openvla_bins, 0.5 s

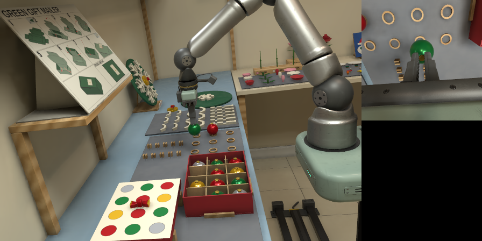R 46 -1 1144, 14 93 35, -9 37 -93, 9. Base. Camera 551, -14 -93 -35

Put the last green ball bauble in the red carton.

126 162 41 128 128 128 15 128 128 128
